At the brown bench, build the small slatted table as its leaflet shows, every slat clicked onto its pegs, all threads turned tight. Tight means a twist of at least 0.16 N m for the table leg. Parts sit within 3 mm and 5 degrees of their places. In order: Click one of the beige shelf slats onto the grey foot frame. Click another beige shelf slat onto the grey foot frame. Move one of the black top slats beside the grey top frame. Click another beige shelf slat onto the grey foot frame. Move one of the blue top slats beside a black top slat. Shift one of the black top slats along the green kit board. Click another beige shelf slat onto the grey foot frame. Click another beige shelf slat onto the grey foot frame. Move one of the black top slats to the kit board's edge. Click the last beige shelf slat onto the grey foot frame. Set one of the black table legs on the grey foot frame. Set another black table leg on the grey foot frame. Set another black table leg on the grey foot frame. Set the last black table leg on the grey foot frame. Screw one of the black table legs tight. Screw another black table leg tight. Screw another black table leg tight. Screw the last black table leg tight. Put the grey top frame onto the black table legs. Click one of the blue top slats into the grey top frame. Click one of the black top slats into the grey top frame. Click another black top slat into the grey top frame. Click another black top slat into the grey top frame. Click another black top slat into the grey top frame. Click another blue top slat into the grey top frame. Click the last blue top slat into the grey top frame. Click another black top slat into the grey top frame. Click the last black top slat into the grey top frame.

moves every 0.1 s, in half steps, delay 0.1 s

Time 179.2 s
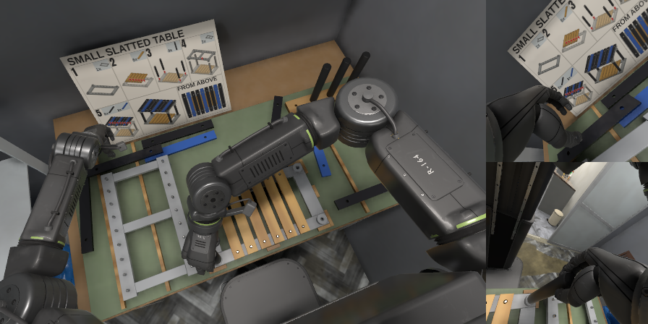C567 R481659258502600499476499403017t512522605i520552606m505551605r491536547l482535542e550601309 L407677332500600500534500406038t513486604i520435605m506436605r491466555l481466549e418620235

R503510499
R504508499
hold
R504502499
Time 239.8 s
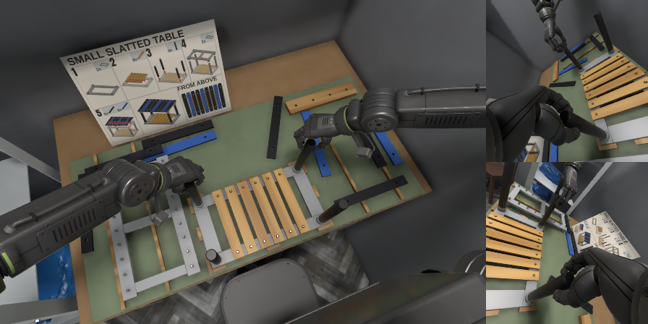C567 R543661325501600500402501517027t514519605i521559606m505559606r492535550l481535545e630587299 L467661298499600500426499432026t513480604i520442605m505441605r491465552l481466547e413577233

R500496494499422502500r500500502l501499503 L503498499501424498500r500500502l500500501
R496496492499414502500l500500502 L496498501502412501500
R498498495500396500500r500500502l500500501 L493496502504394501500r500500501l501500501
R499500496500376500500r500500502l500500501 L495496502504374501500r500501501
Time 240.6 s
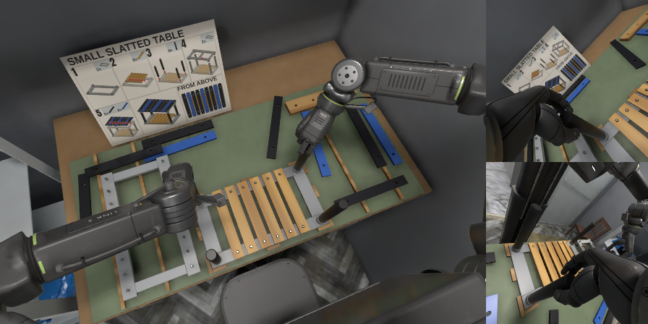C567 R543661324500600500445500416027t513520605i520559606m505559605r492534554l482533549e613594310 L467661298501600499533498406026t512480604i520442605m505441605r492466556l482467550e413590238

R503496499501416498500r500499501l501500501 L497496497500416506500e592404597
R504496499t499501500 L493494495500456506500
hold
hold
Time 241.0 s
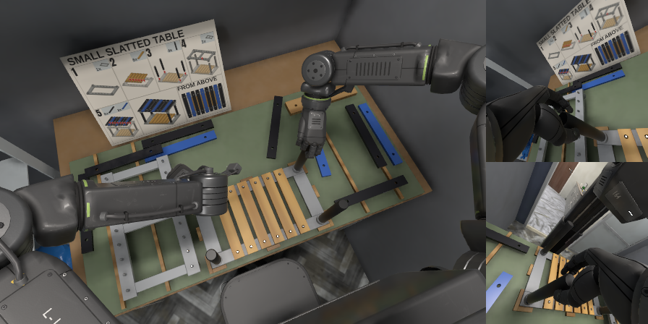C567 R543661324499600499498499400027t513520605i520559606m505559605r492534556l482533550e597584314 L467661298501600500578499437027t512480604i520442605m505441605r492466556l482467550e427576255

hold
Rl500499500
hold
hold
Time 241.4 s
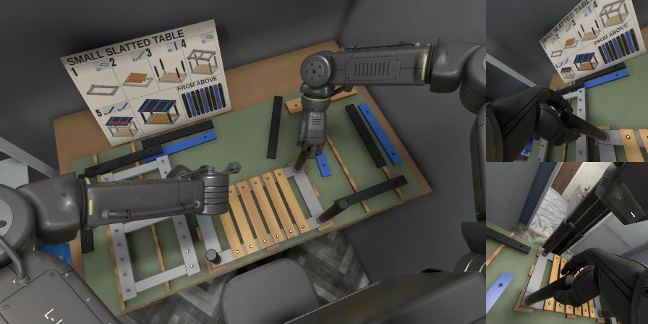C567 R543661324500600500499500400027t513519605i520559606m505559605r492533556l482533550e597584314 L466661298500600500579500438027t512481604i520442605m505441605r492466556l482467550e428576256

R499500497
hold
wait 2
R499500497500502500500t500503500i500497500m500498500 L501500498502502501500t500498500i500502500m501502500e507494505
R497502497500504500500t500507500i500493500m500495500 L501502498502504501500t500499500i500505500m501505500e511488506
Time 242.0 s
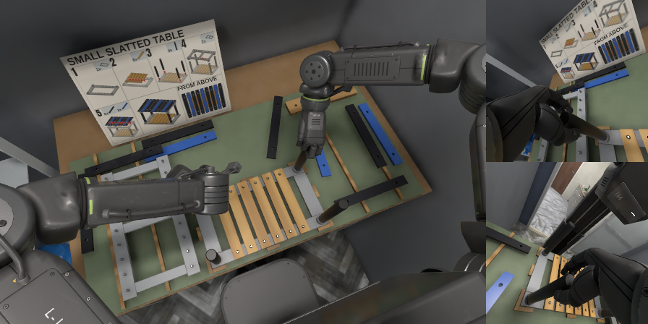C567 R543661324500600500499500400027t513519605i520559606m505559605r492533556l482532550e597584314 L466661298500600499579500438027t512481604i520442605m505441605r492466556l482467550e428576256

R497502497500506500500t500502500m500495500 L501502498502506501500i500506500m500505500e514482507
R497502497500506500500i500493499m500494499 L501500498500506500500i500506500m500506500e511482504
R499500496500506500500i500498499m500494499 L501500496500506500500i500506500m500506500e508486503
R499500497500512500500t500505499i500497499m500499500 L501500496500512500500t501496499i500502499m500502499
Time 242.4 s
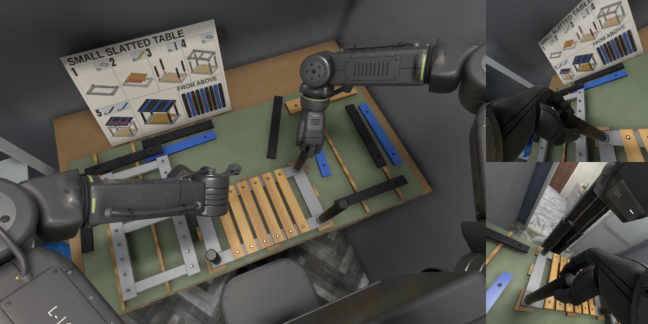C567 R542661324500600500496500400021t513520605i520553606m505554605r492533556l482532550e597584314 L467661298500600500577501436021t512481605i520447606m505446606r492466556l482467550e430573256

R499500497500548500500t501514497i499495499m500498499r500501498l500501499e531498492 L501500498500550500500t501487497i499505498m499505497r500500498l501500498
R499500497500590500500t502521494i498491497m500494497r500500497l500500498e570512483 L503500497498590499500t502480494i498509496m499508495e435522432
R499500497500622500500t502522493i498489496m500492496l501500498e605528468 L503498497500624500500t502478493i498511496m500509495r500500497l501500498e402552390
R499498497500636500500t502523492i498488496m500491496r500500498l501500498e619536458 L503498497501636498500m500509496l501500498e396574371
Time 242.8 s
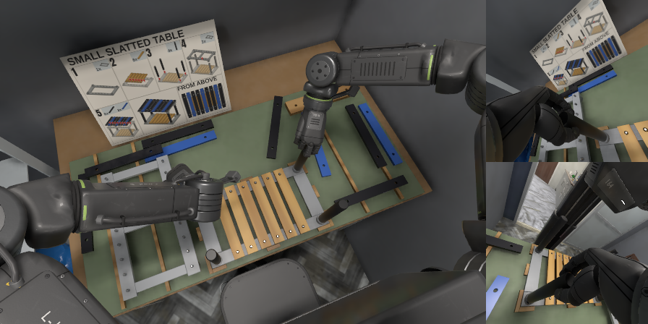C567 R542661324500600500475500403018t512522605i520553606m505553605r492534554l482533549e601584313 L467661298500600500561500421018t513479604i520448605m505448605r492466554l482467549e427572253

R498498499500640500500t503523492r500500498l501500498 L501498496503640499500t502480494m500510496r500500498e414574373
R498498499501638503500r500500498l500500498e595504449 L501498496503638499500r500500498l500500498e441552398
R498498499501620503500r500500498l500500498 L501498496503622499500r500500498l500500498e468522435
R501498498501600503500e553500466 L501498496503602499500
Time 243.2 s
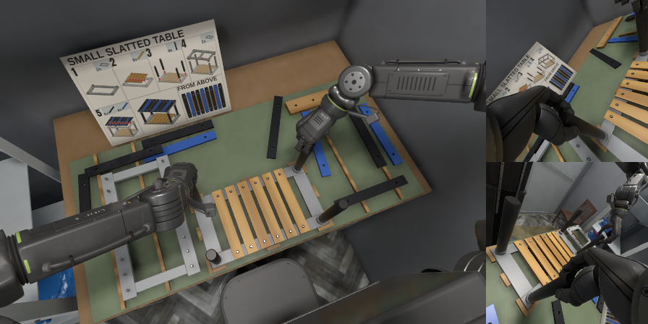C567 R542661325502600500414502449017t512522605i521552605m506553605r492533552l483533546e620587306 L467661298499600498487498401018t512478604i520448605m505447605r492467552l483467547e412583233

R500498500499586502500t504523492m499491496r500500498l500501498 L503498499503584499500i498512496m499511495r500500498l500500498e512456513
R501498498499580502500e526494480 L500498500501578498500e512470519
R499498497499580502500e521502484 L500498500501578498500e501520509
R499498497499582502500t504523492i497488496r500501498l500501499e520524486 L502498501501582498500t501481494r500499498l500499499e493566502
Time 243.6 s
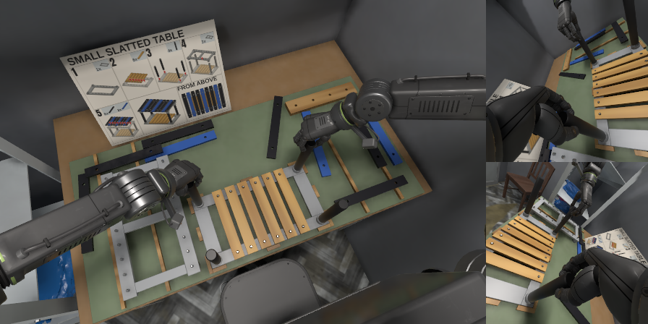C567 R542661325501600500400501501017t512522605i521552606m505553605r492533549l482534544e627586301 L467662298499600499437499422018t513477604i520448605m504447605r492467550l482467544e412579231

R497498497500586500500e522550487 L501498498501588498500
R498500499500604500500 L501498496501604498500
R500498500502622501500 L501498496501622498500m501509496r500499499l500499499
R501498503504636501500t507523492r499501499e461532531 L502498494501636498500
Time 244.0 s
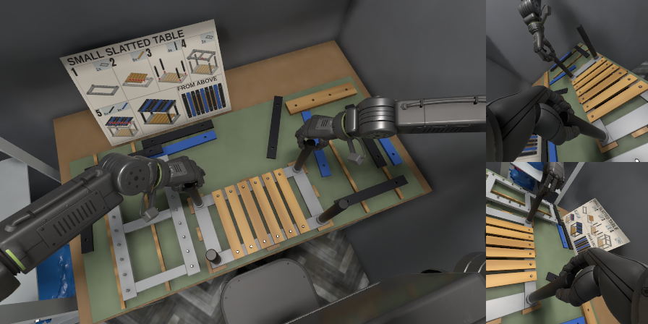C567 R542661324501600499412502548017t511523605i520552606m505553605r492534548l482535543e631592298 L467662298499600500408499461017t514478604i520448605m504448605r492466548l482466543e411589232

R501498503504640501500e431516549 L501498496501640498500e547522594
R500498500504632501500e405494563 L501498496501632498500t498480493r499499500e556498597
R497498497502622501500e368434569 L501498496498622499500e565472596
R501498498503598499500e362394558 L499496496497600501500e562460580
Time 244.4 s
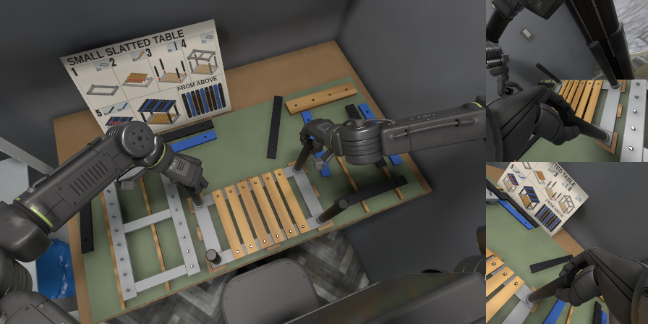C567 R542661325499600499470501595017t512523605i520552606m505553605r491535547l482535543e623595304 L467662298500600501406500535018t514478604i520448605m505448605r492465547l482465543e417593245

R502496501503564497500 L499496497499564502500
Re441444517
hold
hold
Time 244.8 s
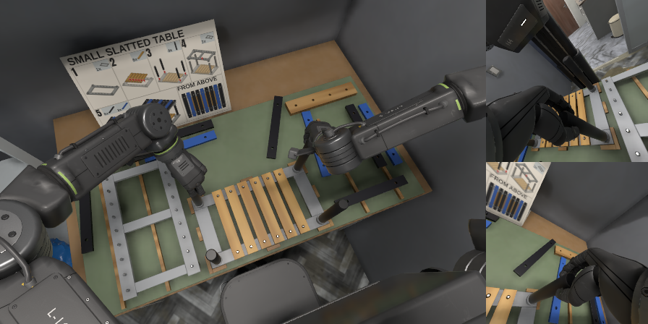C567 R542661325499600500513500599017t511523605i520552606m505553605r491535547l482535543e606582311 L467661297501600500430500571018t513478604i520448605m506448605r491465547l482465543e424589254

hold
R502496501499498497500t506518495i498490497m500492497r500501500 L501496496499498502500t499483495i499508497m499507497
R502494501499494497500t502507499i499496499m500497499e494484498 L501494496499494502500t500494499i500503499m500503499
R502494501499492497500t499500500i500501500m500501500r500499500 L501494496499492502500t500501500i500499500m500499500
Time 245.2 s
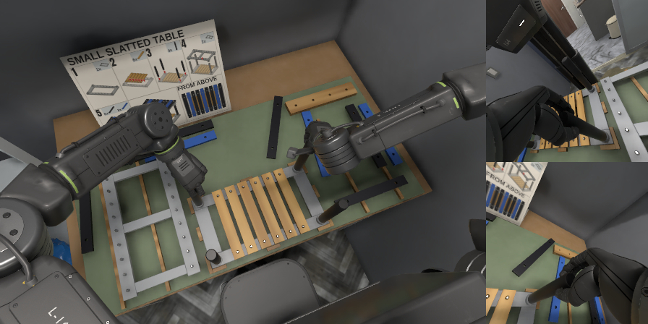C567 R542661325499600500513500599018t512523605i520552606m505553605r491535547l482535543e605581312 L467661297500600500430500572018t512478604i520448605m505448605r491465547l482465543e425588255

R502494501499484497500t500499500r500499500 L501494496500484500500t500501500
R503496499499450497500t500500499i500502500m500502500 L501496498500450500500t500501500i499498500m500498500e478498473
R501498498498410499500t500499499i500503500m500503500e591522465 L503498499500410500500t500502500i500498500m500498500
R499500496498378499500t500498499i500504500m500504500e625552448 L503500499500378500500i500497500m500497500
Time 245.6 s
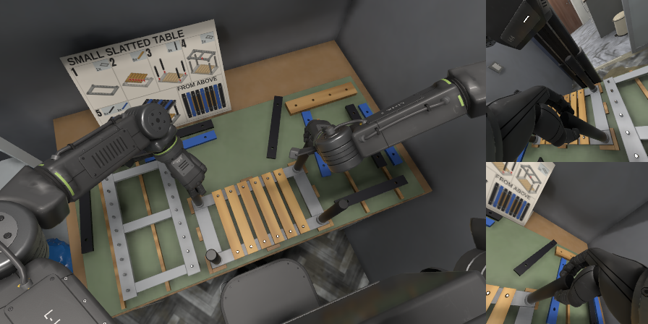C567 R542661325500600499503501600023t512519605i520554606m505555605r491535547l482535543e607579311 L467661297500600500423500564022t512481604i520446605m505446605r491465547l482465543e423588253

R501498496500364500500m500502500e629570436 L503498499500364500500e442498409
R505500498500360500500t500499500i500503500m500501500r500500501l500500501e602552441 L501498498500360500500t500499500i500497500m500498500r500500501l500500502
R504498499501362503500t500501500r500499503 L500498500501364498500m500498500r500501505l500501503e457496414
R500498500501376504500t501502500m500501500l500499504 L498498499503378499500t500498500l501502505e474484437
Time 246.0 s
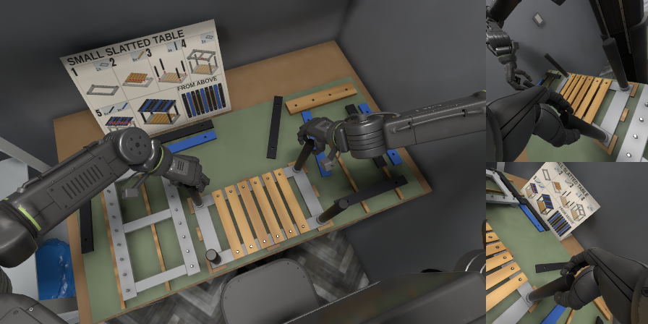C567 R542661325503600498437503577028t512517604i520558606m505558605r491535548l482535543e626587302 L467661297498600499400498498027t512482604i520443605m505443605r491465548l482465543e415586240

R497494503500394506500r500500505l500499503e501484498 L500498500503392499500i500499500r500501502l500501503
R497496503501408504500e497514503 L501498498503404499500r500500502l500500503e496462477
R499496502499410504500l500500501e497546508 L505496498501410498500e494494481
R501498498499406504500t500501500r500500502l500500501 L506498496501408498500e482548468
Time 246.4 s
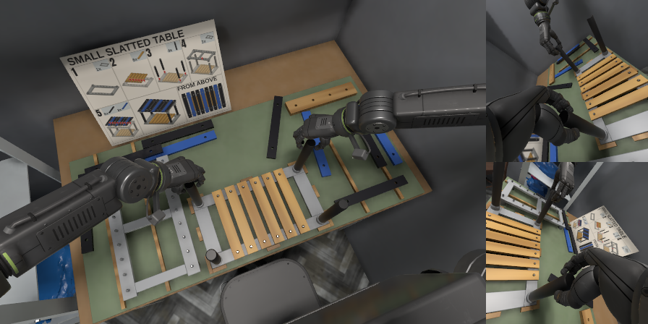C567 R542661325503600499403503523027t512519604i520559606m505559605r491534553l481534547e628586300 L467661298498600499423498437026t512480604i520442605m505441605r491466552l481467548e412581232

R499496496499402504500 L503496499503404499500r500500502l501500501
R498496493499390504500l501500501 L496498501504390501500
R498498493499378502500r500500501l501500501 L494496504506376502500
R499500496497366501500e411516551 L494496504506364502500l500500501e524536564
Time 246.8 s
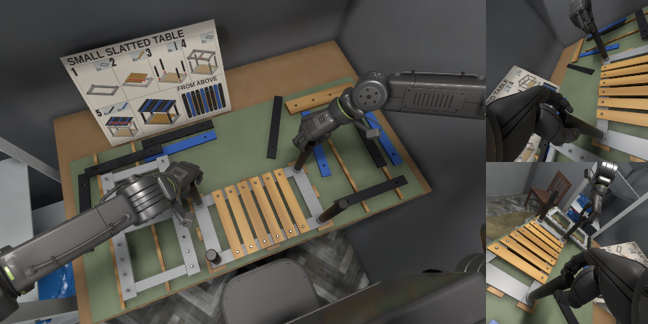C567 R542661325502600500405502468026t512520604i520559606m505559605r491534555l482534548e625592303 L468661297499600498466497406026t512480604i520441605m505441605r491466554l482467549e409589228

R501500496497360501500l500500501e395500554 L499496504504358499500r500501501e542510596
R501498496497358501500e379472552 L502498501503358499500e575438634
R499498496497360501500e358426544 L503500499501362503500e617374657
R503496499500394500500e378418530 L495496496502394507500e612372626
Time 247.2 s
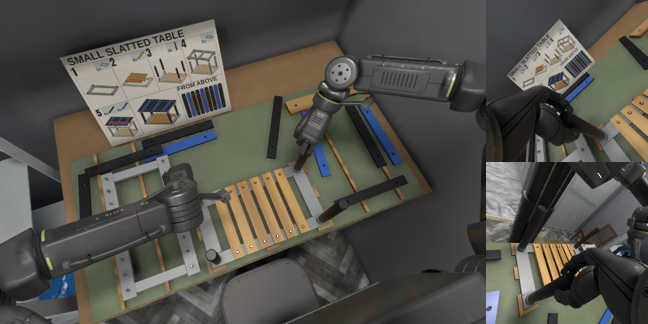C567 R542661324501600500454500411026t512520604i520559606m505559605r491534555l482534549e610594311 L467661298502600499542498409027t512480604i520441605m505441605r491466556l482467550e414592240

L491494497501436509500
Rl500499501 L491494495
R502496494501494498500 L496496494499492502500
hold
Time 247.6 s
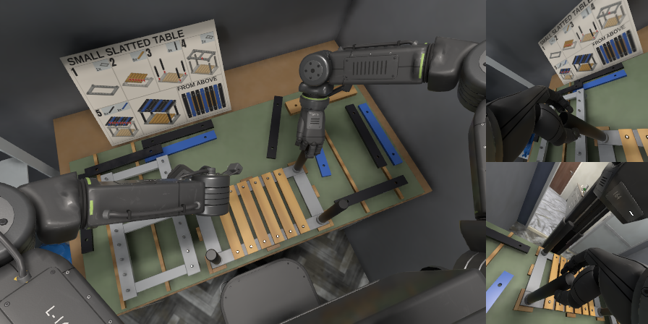C567 R542661325500600499499499400027t512520604i520559606m505559605r491534555l482533549e596583314 L467661298500600500578500437027t512480604i520441605m505441605r491467556l482467550e428576256

Rl501500500 L498500499
hold
R501500498t500499500i500493499m500496500 Lt500495500i500505500m500505500e507494505
R501502496502502501500m500495500 L499502497500502500500i500506500
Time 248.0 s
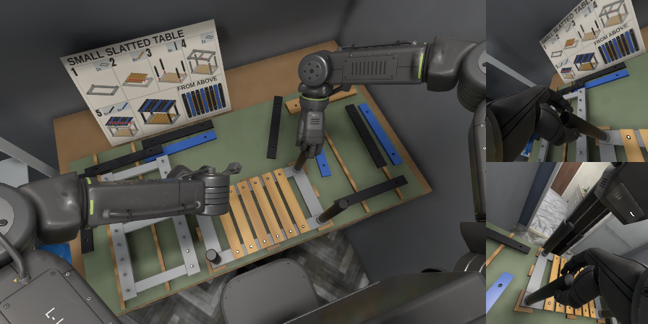C567 R542661324501600499499499400027t512519604i520559606m505559605r491534555l482533550e595583315 L467661298500600500579500438027t512480604i520441605m505441605r491467556l482467550e428576256

R501504496502504501500i500494500m500495500 L499502497500504500500t501500500i500506500m500505500e508484503
R501502496502506501500i500495500m500495500 L498502499500506500500i500504500m500505500e511482504
R501500498502506501500i499501500m500495500 L498502499500506500500i500501500m500506500e511480504
R500500500502506501500t501504499i499498499m500499499 L501500498500506500500t500496499i499503499m500501499
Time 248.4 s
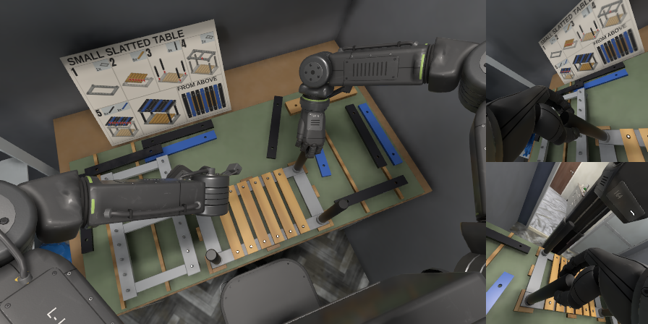C567 R543661324500600500498500400022t512518604i521552606m505553605r491534555l482533550e596583314 L466661298499600500577500437021t513480605i520447606m505447606r491467556l482467550e430574256

R500500500500522500500t501512498i499494498m500496498r500500498l500500499 L501500498500522500500t501487497i499506498m500503498r500499498l501500499
R498500499500562500500t501515497i499492498m500494497l500500498 L503500499499562497500t501482495i499509497m499505497r500500497l501500498e460504458
R498500499500602500500t501514497i499491498m499492497r500500497e587524478 L503500499499602497500m499506497e422530416
R499500497502628501500t502514496i498491497m499492496l501500498e615538465 L503498497501628498500r500500498l500500498e398558382
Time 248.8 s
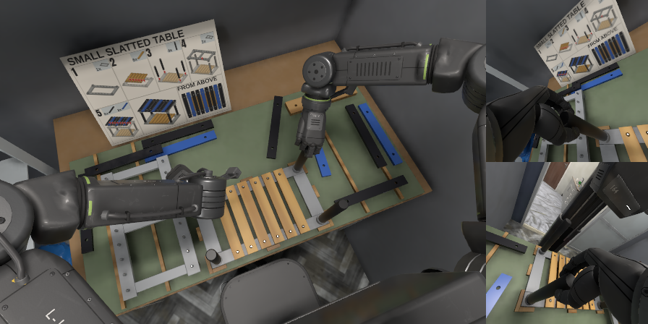C567 R543661324501600500485500401019t512521604i520552605m506553605r492534554l482533549e598583314 L466661298500600499569500428019t513479604i520448605m505448605r491466554l482467549e429572255

R498500499502638501500t502516495i498490496m499491496r500500498l501500498 L503498497503638499500t502482495i498509497m500507497r500500498l500500498e402574371
R499498502502642501500t502519494i498490496m500491496r500500498e609516450 L501498496503642499500t503481494i498511496m500509496r500500498e426568382
R499498502501636503500r500500498l500500498 L501500496503636499500t503479494i498512496m500510496r500500498l501500498e452548410
R502498501501618504500r500500498e568502459 L501498496503618499500t503480494r500500498
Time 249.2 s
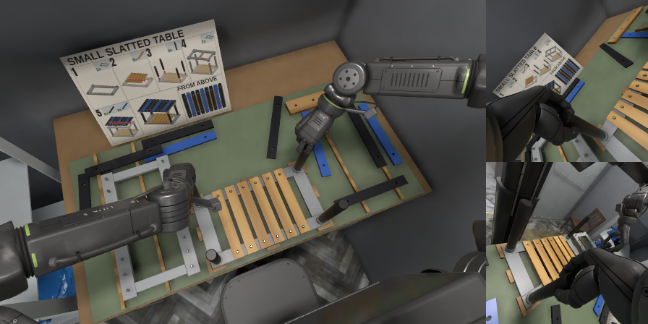C567 R542662324502600501422502438018t512521604i520551605m505552605r492534551l483533546e617587308 L467661298500600498501498400018t512478604i520447605m505447605r491467552l482467547e413581236

R502498501501600504500r500500498l500500498 L503498497503600497500i497513496r500500498l500500498e504474495
R502498501501588503500e530484477 L503498499501586498500r500499498e509474512
R502498501501586503500e521488482 L500500500501584498500
R501498498500588500500t502518495i497489496r500501499l500501499e525512484 L501498498501588498500i498514495r500499499l500499499
